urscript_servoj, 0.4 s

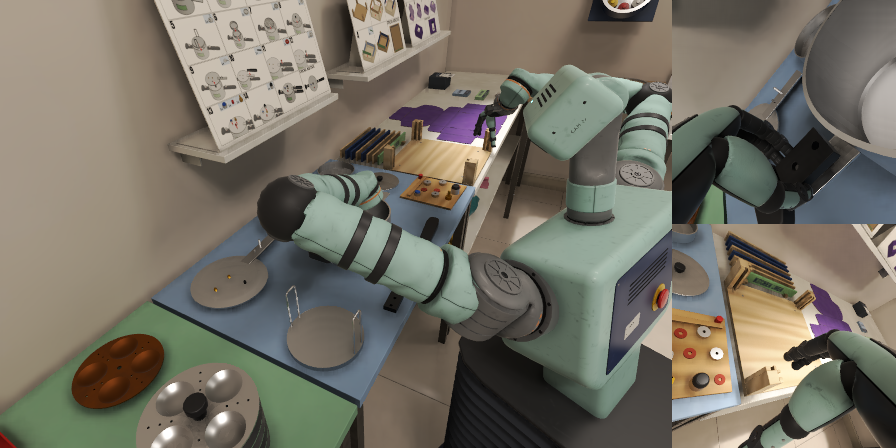R joints 117 99 -91 110 -128 89 -142, 536 -391 216, -1 1 -100, 90 -43 -1, 81, tips 13 -10 103, 18 89 104, 3 90 105. L joints 126 70 -111 122 -138 88 -101, 526 214 112, -2 5 -100, -91 -41 0, 27, tips 12 -18 105, 17 -58 105, 3 -59 105. Torso joints 164. Base. Camera -109 621 685, 68 -47 -56, -59 -80 -5
servoj([2.0426, 1.7243, -1.5828, 1.9253, -2.2323, 1.5536, -2.4787]) # right
rq_move(0) # right
set_thumb([0.013, -0.010, 0.103]) # right
set_index([0.018, 0.089, 0.104]) # right
set_middle([0.003, 0.090, 0.105]) # right
servoj([2.1914, 1.2185, -1.9366, 2.1234, -2.4022, 1.5328, -1.7551]) # left
rq_move(168) # left
set_thumb([0.012, -0.018, 0.105]) # left
set_index([0.017, -0.058, 0.105]) # left
set_middle([0.003, -0.059, 0.105]) # left
set_torso([0.164])
set_base([0.000, 0.000, 0.0000])

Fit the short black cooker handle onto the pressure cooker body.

servoj([2.1600, 1.2083, -1.9447, 2.1273, -2.4351, 1.5187, -1.7219]) # left
rq_move(214) # left
set_thumb([0.014, -0.030, 0.102]) # left
set_index([0.017, -0.050, 0.103]) # left
set_middle([0.004, -0.054, 0.103]) # left
set_base([0.000, 0.000, -0.0001])
